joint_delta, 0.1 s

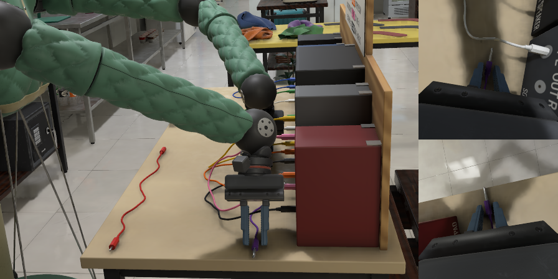R joints 94 53 -122 83 -111 78 -54, 846 -590 16, 1 -50 -87, -100 -2 0, 23. L joints 84 4 -107 71 77 -99 158, 833 -80 16, 1 50 -86, 100 -2 0, 23. Torso joints 685. Base. Camera 946 -1605 567, -16 93 -32, 99 15 -7

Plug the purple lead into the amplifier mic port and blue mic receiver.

R499499501498502500500500 L499499500498500500499500 B500500500
